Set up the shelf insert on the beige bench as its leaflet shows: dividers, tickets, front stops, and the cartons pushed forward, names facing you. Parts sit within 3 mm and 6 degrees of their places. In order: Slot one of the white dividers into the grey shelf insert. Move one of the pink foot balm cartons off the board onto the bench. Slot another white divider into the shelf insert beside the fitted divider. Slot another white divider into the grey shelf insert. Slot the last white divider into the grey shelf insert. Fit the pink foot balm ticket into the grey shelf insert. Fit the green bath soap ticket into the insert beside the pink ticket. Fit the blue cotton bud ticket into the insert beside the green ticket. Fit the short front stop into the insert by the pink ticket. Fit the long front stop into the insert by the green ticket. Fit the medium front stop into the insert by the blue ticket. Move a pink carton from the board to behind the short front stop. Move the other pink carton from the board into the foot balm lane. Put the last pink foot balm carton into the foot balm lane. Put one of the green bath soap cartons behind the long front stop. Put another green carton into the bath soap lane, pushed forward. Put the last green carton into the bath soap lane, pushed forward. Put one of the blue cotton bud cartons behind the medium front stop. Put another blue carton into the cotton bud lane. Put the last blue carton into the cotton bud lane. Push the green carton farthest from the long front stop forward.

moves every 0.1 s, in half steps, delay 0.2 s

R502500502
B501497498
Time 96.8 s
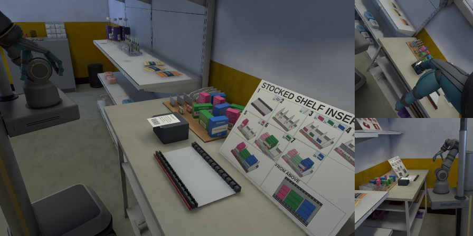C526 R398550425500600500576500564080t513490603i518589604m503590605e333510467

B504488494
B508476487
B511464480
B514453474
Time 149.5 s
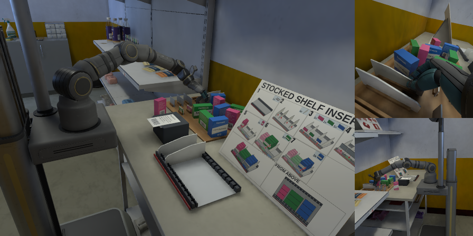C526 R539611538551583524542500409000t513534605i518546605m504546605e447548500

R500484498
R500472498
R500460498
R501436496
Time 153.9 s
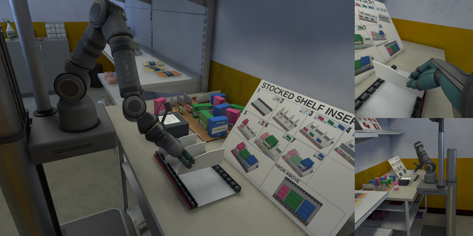C526 R511602389555579525542499409000t512534605i518546606m504545606e446510448

R502506502500500498500
R502510502501498496500
R500514502499498494500t501507498
R500514500499498492500
R500516500497498492500
R500516500497498492500
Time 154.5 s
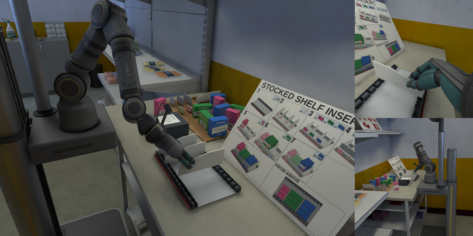C526 R511603390557578526543498410000t513534605i518546606m504545606e448512448

R500516500497498494500
R500514498499498496500
R500514498
R500512498500498498500
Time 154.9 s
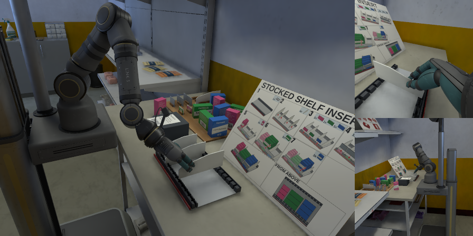C526 R511605389560576525544495410000t513534605i518546606m504545606e452514448

R498510498
R496508497
R498506500
R500506500499500504500
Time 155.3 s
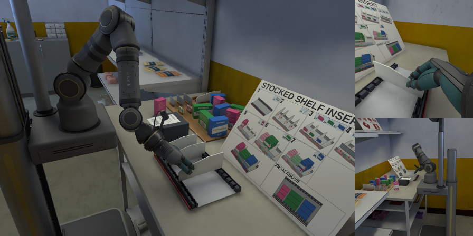C526 R510607389560575526545495411000t513534605i518546606m504545606e453516448

R502506502497500508500
R504508503497500510500
R506510503495500507500
R504512501497500506500
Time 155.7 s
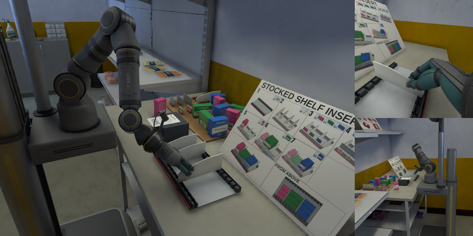C526 R510608389559577525545495411000t513534605i518546606m504545606e454516448

R504514501
R502512500
hold
hold
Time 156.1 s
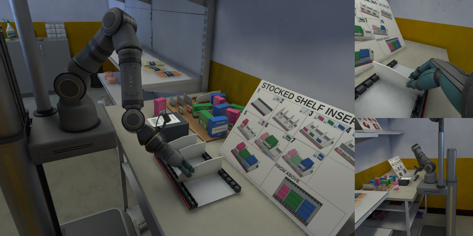C526 R511611389556579524545495411000t513534605i518546606m504545606e455517449

hold
Rm500498499
Rt500503499i500498499m500499499
Rt500499500i500501500m500501500
hold
Rt500498500i500502500m500502500
Rt500498500i500502500m500503500
Rt500496500i500504500m500504500
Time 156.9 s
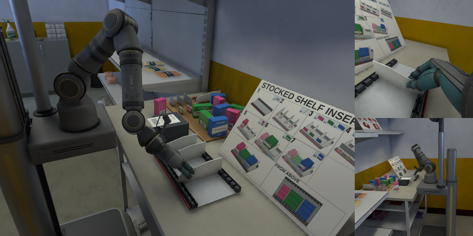C526 R511611389556579524545495411002t513532605i518547606m503547606e455518449

Rt500493500i500506500m500506500
Rt500494499i500504499
Rt500496499
Rm500501500
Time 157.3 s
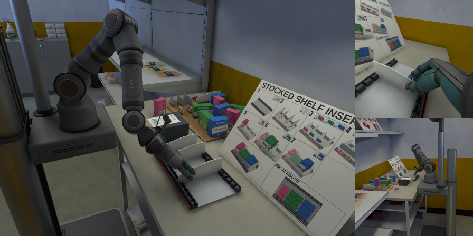C526 R511611389556579524545495411013t513527605i518552606m503552606e455518449

hold
Rt500501500
R500488500
R500474500
R500458500e469472506
R500450502
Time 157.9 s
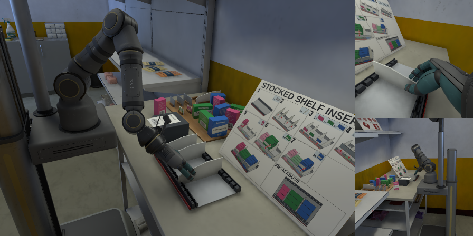C526 R511611389556579524545495411014t513526605i518553605m503553606e454517449

R505444521502500502500
R510440546503500505500
R520442586505500509500
R526448621507500511500
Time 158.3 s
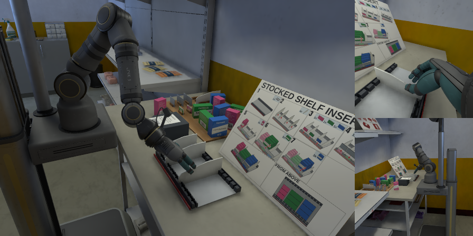C526 R511603390556579524545495411014t513526605i518553605m503553606e447511450

R532458650508500513500
R534470664510500516500
R535478672510500516500
R534482674510500514500
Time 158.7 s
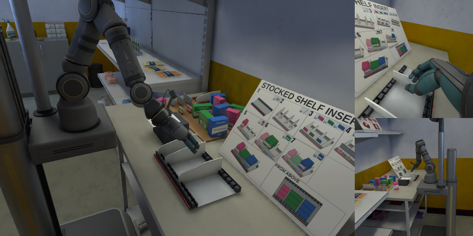C526 R515594411551582527545501410014t513526605i518553605m503553606e432504455

R536484679511500512500
R536486679509500509500
R536490679509500507500e484518572
R534492676e488522571
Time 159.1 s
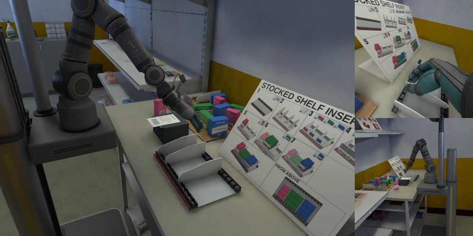C526 R520592434546583530544508410014t513526605i518553605m503553606e427504466

R534494676506500501500
R534496674504502499500
R534498674505502497500
R534500674503502494500
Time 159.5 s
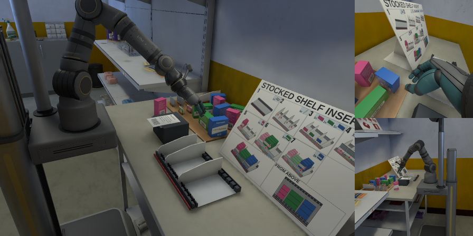C526 R525591462544583533543512411014t513526605i518553605m503553606e426508477

R532504676503500492500
R532506676501500490500
R532508676500500486500
R532510674500500484500
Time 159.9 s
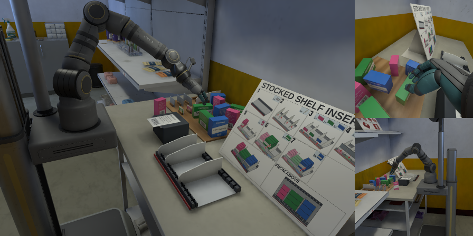C526 R531591489547582533542512410014t513526605i518553605m503553606e426517490

R530514674499500482500
R533516672499500480500
R531522670499502480500
R531528668499500478500
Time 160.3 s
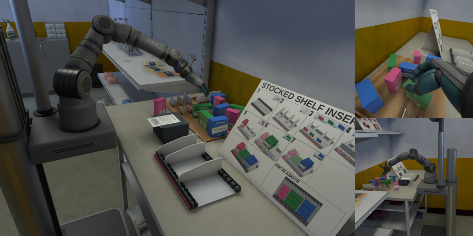C526 R536592515554578533543508410014t513526605i518553605m503553606e427531502

R528540651499500480500
R523550628499498482500
R514546587
R508532547
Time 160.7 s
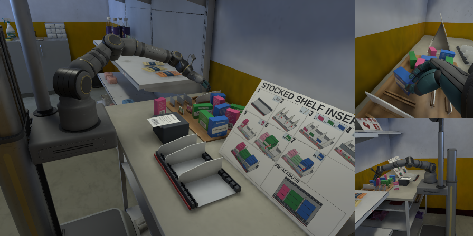C526 R541597541562572531542502409014t513526605i518553605m503553606e436551508

hold
hold
R502498500
hold
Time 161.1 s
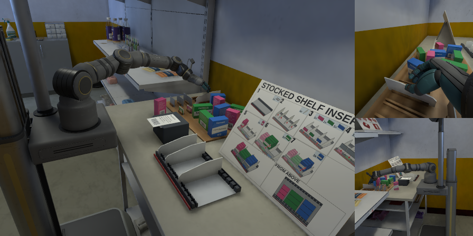C526 R542602549565570531543500410014t513526605i518553605m503553606e440559507

hold
R500518498500502498500
R501538496
R501550496
R501546496t500503500i500498501m500496500
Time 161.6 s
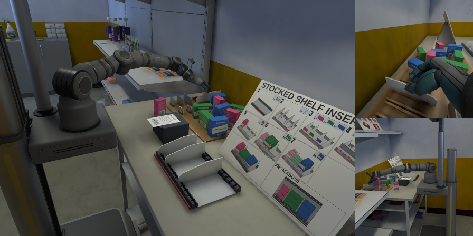C526 R542603549565569531543500410014t513526605i518553605m503553606e441560507

R501532496t500505500i500496501m500494500
R500520498t500505500
R500510498t500505500i500493500m500494500
Rt500505500i500492500m500494500
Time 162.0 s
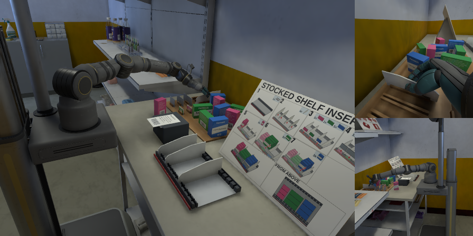C526 R542610549566569530542500409008t513529605i518551606m503549606e441564506

Rt500505500i500493499m500494499
Rt500502499i499497499m500498499
Rt500504498i499498498
Ri499498499
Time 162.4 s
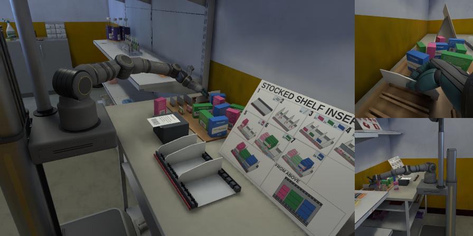C526 R542610549566569530542500409000t513532605i518544606m503545606e441564506

Ri500498499
Rm500498499
hold
R501498496
